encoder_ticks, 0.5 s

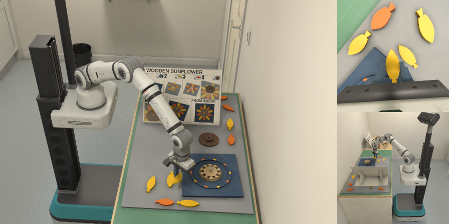R joints 43 55 72 0 53 86, 551 -453 68, -1 0 -100, -78 62 1, 34. Torso joints 518. Base. Camera 549 -1638 1339, -4 79 -61, 100 6 1
2533,2679,2862,2046,2656,3023,34,518,0,0,2048

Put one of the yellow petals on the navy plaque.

2478,2763,2704,2049,2725,3219,26,518,0,0,2048
